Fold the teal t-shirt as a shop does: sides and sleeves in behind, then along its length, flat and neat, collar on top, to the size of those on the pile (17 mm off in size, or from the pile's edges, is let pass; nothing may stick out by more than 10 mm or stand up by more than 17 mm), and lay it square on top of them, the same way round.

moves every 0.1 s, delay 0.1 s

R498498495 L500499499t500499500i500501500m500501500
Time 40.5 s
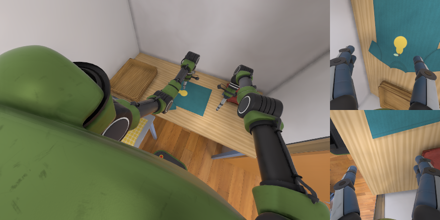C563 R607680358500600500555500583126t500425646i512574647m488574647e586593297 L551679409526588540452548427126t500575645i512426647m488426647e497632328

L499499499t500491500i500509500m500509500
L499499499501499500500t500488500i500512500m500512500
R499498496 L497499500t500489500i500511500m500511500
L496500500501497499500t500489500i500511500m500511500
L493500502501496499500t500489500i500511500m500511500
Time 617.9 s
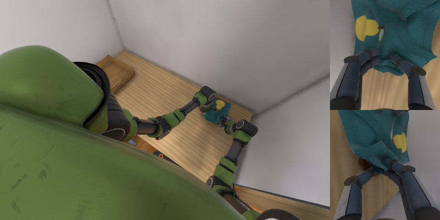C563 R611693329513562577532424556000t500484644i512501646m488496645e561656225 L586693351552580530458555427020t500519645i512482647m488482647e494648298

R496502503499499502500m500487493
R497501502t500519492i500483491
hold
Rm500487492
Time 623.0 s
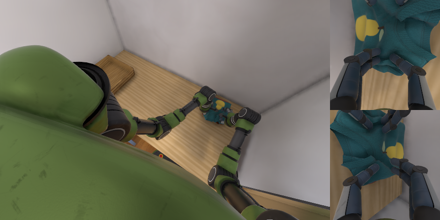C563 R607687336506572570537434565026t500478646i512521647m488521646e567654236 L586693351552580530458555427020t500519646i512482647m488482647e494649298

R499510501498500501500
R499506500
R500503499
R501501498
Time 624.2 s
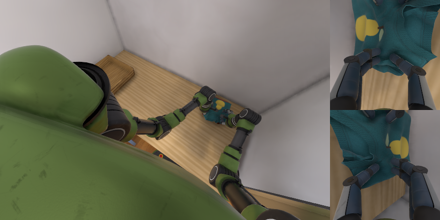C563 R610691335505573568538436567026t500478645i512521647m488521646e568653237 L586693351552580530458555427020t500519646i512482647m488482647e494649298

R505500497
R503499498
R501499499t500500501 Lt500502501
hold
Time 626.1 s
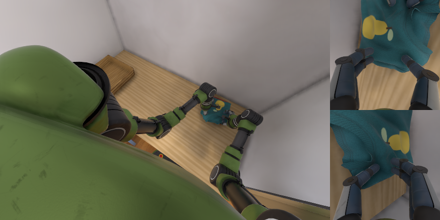C563 R613692334505574567538437567025t500479645i512521647m488521646e569653238 L585687351550582529468548419062t500546645i512467647m488467647e494648299

L496496503486483496500t500490500
Rt500498500 L496496503486483496500
L496497503486483495500t500497500
L496497503486483495500
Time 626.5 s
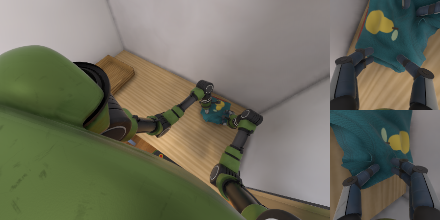C563 R613692334505574567538437567025t500478645i512521647m488521646e569653237 L584686353548584525489535407051t500535645i512467647m488467647e493648301

L496497502486482495500
R499500499t500498501 L496496502485482496500
L496497502485483496500
L496497503486483495500
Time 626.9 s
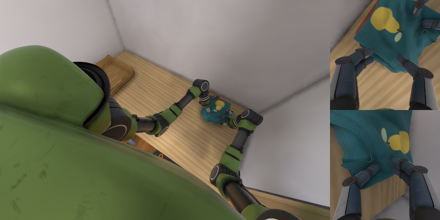C563 R613692334505574567538436567026t500478645i512521647m488521646e569653237 L583685354548586520513515402050t500534646i512467647m488467647e491648302

L496497503486483495500
L496498503486483496500
L496499503485483498500
L497502503484484499500
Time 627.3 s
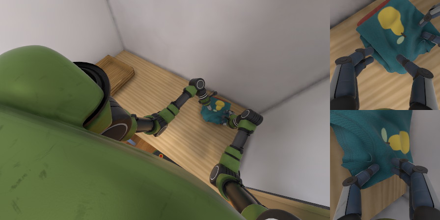C563 R613692334505574567538436567026t500478645i512521647m488521646e569653237 L582684355548586516531500405050t500534646i512467647m488467647e489649302

L497503503483485500500
L497504503482486500500
Rt500498501 L497504503482486500500
L496504503483485500500
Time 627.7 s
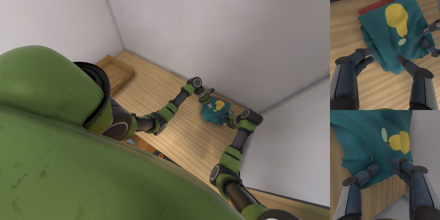C563 R613692334505574567538437567026t500478645i512521647m488521646e569653237 L581686356546589506548481414050t500534646i512467647m488467647e489649304

L496504503483485501500
L496504503483485501500
L497504504483486501500
L497504503483486500500
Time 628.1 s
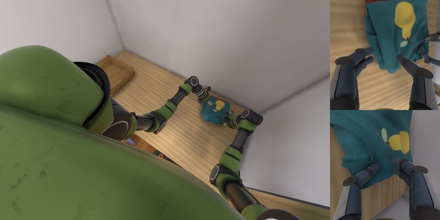C563 R613692334505574567538437567025t500478646i512521647m488521646e569653237 L580687357545589495563465430050t500534646i512467647m488467647e488648306

L497504502484487500500
L497503502487489500500
L497502502489491500500
L498502501492493500500
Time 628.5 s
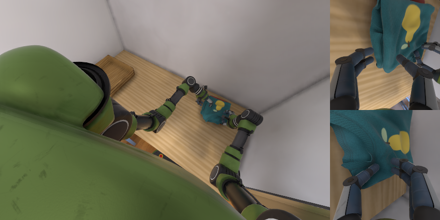C563 R613692334505574567538437567025t500478646i512521647m488521646e569653237 L579689358546588485572454448050t500534646i512467647m488467647e487648307

L498502500494494500500
L499501500
L499500500498498500500
Rt500497500
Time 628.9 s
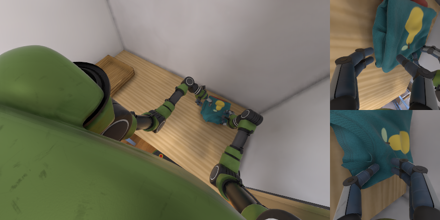C563 R613692334505574567538437567025t500478646i512521647m488521646e569653237 L579689358547587482575451456050t500534646i512467647m488467647e486648307

hold
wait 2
L500500500
L500502502
L500504503
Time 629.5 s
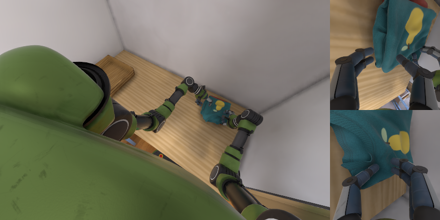C563 R613692334505574567538436567026t500478645i512521647m488521646e569653237 L579690358547586482575450457050t500534646i512467647m488467647e487648307

L500506505
Rt500498501 L501507506
L502507507
L502507506499500500500
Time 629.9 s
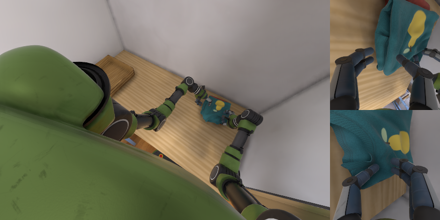C563 R613692334505574567538436567026t500478645i512521647m488521646e569653237 L579692360547586482575450457050t500534646i512467647m488467647e487647309

L504507503
L505506499
L508504497
L509502496
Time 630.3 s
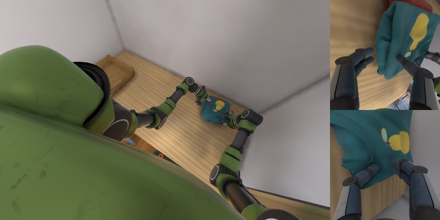C563 R613692334505574567538437567026t500478645i512521647m488521646e569653237 L581694361547586481575450457050t500534646i512467647m488467647e489646311

L510500495
L511499494
L511498494
Rt500497501 L510497495
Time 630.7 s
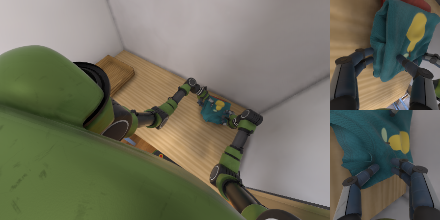C563 R613692334505574567538437567026t500478645i512521647m488521646e569653237 L585695360547586481575450457050t500534646i512467647m488467647e491645311

L509497496
L507497496
L505498497
L503498498
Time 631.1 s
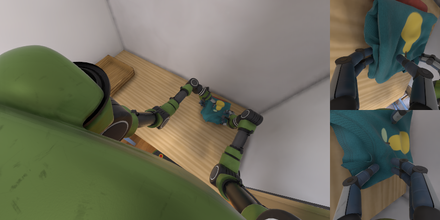C563 R613692334505574567538437567026t500478646i512521647m488521646e569653237 L588694358547586481575450457050t500534646i512467647m488467647e492644311

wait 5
L501500499
Lm500502499
hold
Rt500498500
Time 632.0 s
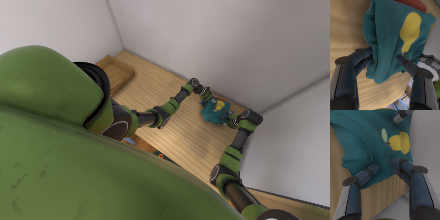C563 R613692334505574567538436567026t500478646i512521647m488521646e569653237 L589694358547586481575450457051t500534646i512467647m488466646e493644311

L500499499m500502500
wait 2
Lm500503500
hold
L501499498
L503498497500500499500
Rt500498501 L505498495500500498500
L507497495m500504500
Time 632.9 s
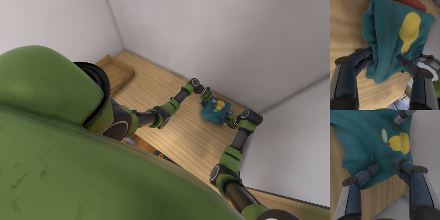C563 R613692334505574567538437567026t500478645i512521647m488521646e569653237 L589694358547586481575450457051t500534646i512467647m488466647e493644311

Rt500498501 L506498495499500498500
L504498496499500498500
L499499499m500505500
L495500502
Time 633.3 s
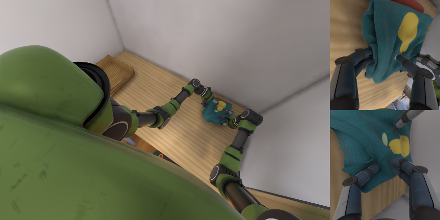C563 R613692334505574567538437567026t500477646i512521647m488521646e569653237 L591693357549585480574448458051t500534646i512467647m488466647e494644311

L492500504501500500500
L490500504
L489500504501499501500m500499500
L489500504m500497500
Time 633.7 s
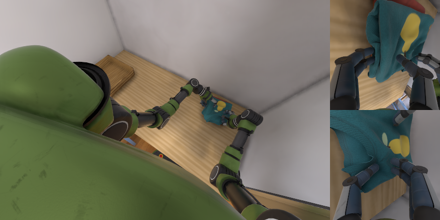C563 R613692334505574567538437567026t500477646i512521647m488521646e569653237 L589693358549585481574448457049t500534646i512467647m488470647e493644311

L489500504500500501500
Rt500499500 L489500504
L489500503501500501500
L489500502501500501500
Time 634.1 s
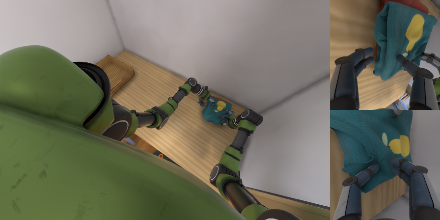C563 R613692334505574567538437567026t500478646i512521647m488521646e569653237 L585693360548586481575449457050t500534646i512467647m488468647e491645311

L490501499
L490501496
L491501494
L491500494
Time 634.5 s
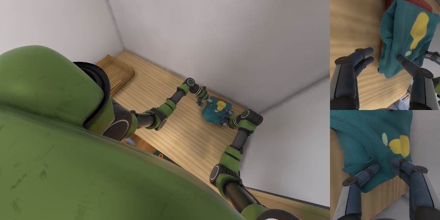C563 R613692334505574567538437567026t500478645i512521647m488521646e569653237 L582694359547586482575450457050t500534646i512467647m488467647e489646310

L492501495
L494500496
hold
L497500498
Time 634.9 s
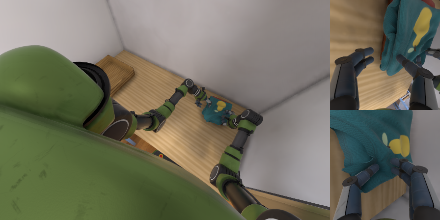C563 R613692334505574567538437567026t500478645i512521647m488521646e569653237 L579694358547586482575450457050t500534646i512467647m488467647e487648308

hold
hold
Rt500499501
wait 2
R499498500
R499495500
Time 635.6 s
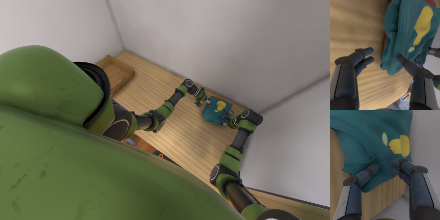C563 R613692334505574567538437567026t500478646i512521647m488521646e569653237 L579694358547586482575450457050t500534646i512467647m488467647e486648307

R500492500t500499500
R500489500501500500500
R500488499502500500500
R499487499t500501499
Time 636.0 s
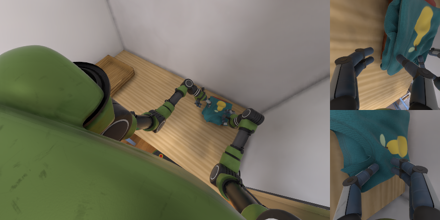C563 R613690334505574567538436567027t500477646i512521647m488521646e569653237 L579694358547586482575450457050t500534646i512467647m488467647e486648307

R499489499
R499491499501500499500
hold
hold
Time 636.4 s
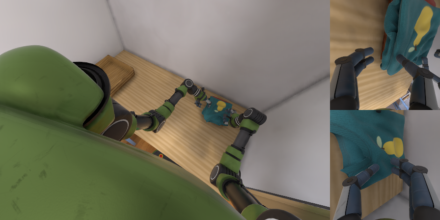C563 R613686334506573568538435566026t500478645i512521647m488521646e569653237 L579694358547586482575450457050t500534646i512467647m488467647e486648307

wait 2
R500499499500500501500t500491500i500509500m500509500
Rt500488500i500512500m500512500
R500499499500502502500i500511500
R500499499500504503500
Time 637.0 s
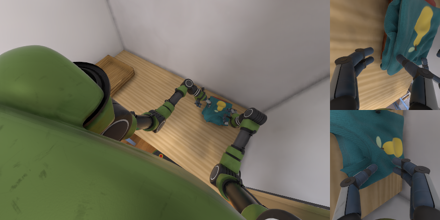C563 R613686334505573569538435566038t500471645i512527647m488527647e569653237 L579694358547586482575450457050t500534646i512467647m488467647e486648307

R501499498500507505500
R502498498500509507500 L499499498
R503498497501511509500
R503498497501513511500 L499499497
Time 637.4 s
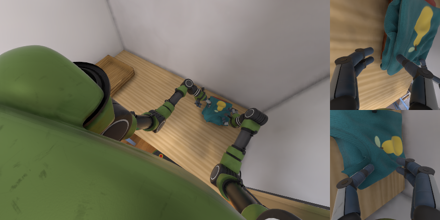C563 R613686334506573568546437563049t500466645i512533647m488533646e570653237 L579694358547586482575450457050t500534646i512467647m488467647e486648307

R503498496501515513500 L498499497
R503498497500517514500
R504498496500517514500 L498499498499500501500
R504498496500518515500 L498499498
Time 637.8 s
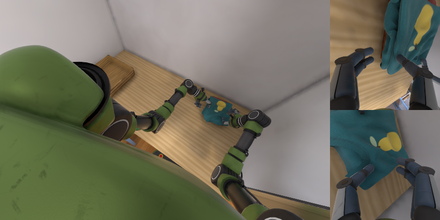C563 R615685333508573568565445552050t500466645i512533647m488533646e571653237 L578694357547586482575450457050t500534646i512467647m488467647e486648306

R504498496501518515500 L498499497
R504499496500518515500
R504499496499516515500 L498500496
R505499496498515516500
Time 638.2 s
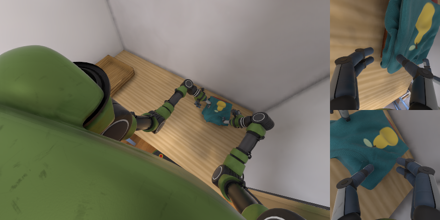C563 R616685332509575566583458536050t500466645i512533647m488533646e572653236 L578694356546587481576450457050t500534646i512467647m488467647e486649306

R506500496497514518500 L498500496
R506501495496513518500 L498499496
R506502495496513519500 L498499496
R506501495496513518500 L498499496
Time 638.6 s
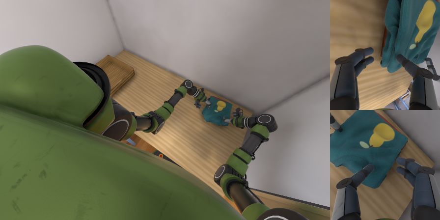C563 R618685330503579561596481520050t500466645i512533647m488533646e575652237 L578694355546587481576450457050t500534646i512467647m488467647e485649305

R506501495496513518500 L498499496
R506501494496513518500 L497499495
R505502495496513518500
R505502495495513518500 L498499496
